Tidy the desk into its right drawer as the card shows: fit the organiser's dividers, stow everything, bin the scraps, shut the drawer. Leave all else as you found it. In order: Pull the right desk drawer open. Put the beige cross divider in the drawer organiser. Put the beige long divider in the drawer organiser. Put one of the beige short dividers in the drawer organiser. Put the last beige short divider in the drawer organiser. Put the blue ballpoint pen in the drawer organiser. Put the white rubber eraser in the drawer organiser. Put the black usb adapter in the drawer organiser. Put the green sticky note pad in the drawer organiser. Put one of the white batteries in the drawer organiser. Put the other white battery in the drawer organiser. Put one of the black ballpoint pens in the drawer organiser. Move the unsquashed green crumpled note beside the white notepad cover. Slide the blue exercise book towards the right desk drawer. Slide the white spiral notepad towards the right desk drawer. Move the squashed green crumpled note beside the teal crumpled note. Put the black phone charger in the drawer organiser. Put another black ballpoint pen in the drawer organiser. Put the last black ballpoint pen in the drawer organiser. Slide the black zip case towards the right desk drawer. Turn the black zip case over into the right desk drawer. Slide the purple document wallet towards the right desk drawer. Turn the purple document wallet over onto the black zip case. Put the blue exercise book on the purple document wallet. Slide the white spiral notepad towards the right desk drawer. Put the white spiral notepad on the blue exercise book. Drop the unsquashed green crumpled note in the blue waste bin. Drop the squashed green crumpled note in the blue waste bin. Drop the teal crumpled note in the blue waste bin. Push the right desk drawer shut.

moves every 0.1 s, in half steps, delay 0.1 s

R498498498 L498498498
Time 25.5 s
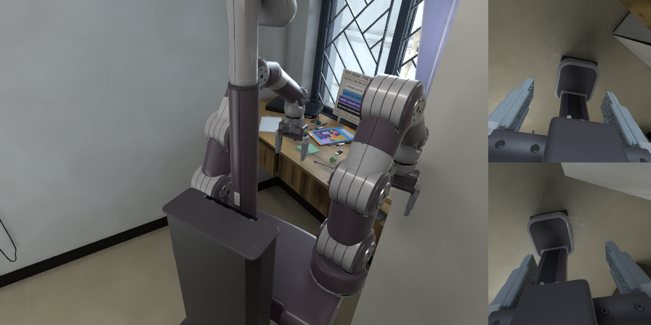C532 R607645416499600499582500443094e568548375 L547644492500600500582500443094e506554446

B499501498
B498502494
B496505487
B493507480
B491510474
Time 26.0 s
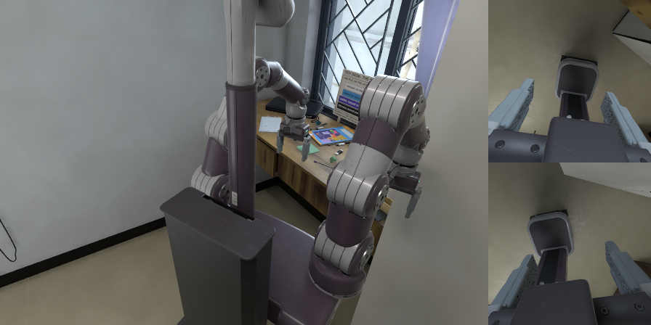C532 R607645413499600499581500441094e567548374 L548644490500600500580500440094e506554446

B489513468
B487515461
B485517455
B483520450
B481522444
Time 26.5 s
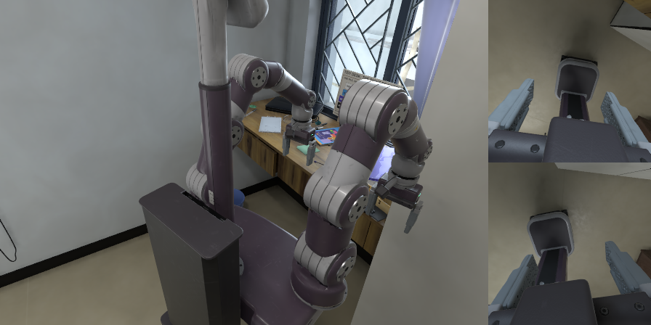C532 R600645399499600500572500430094e556548366 L553644483500600500571500430094e505554445

B480523439
B479526434
B477528431
B476529427
B475530424
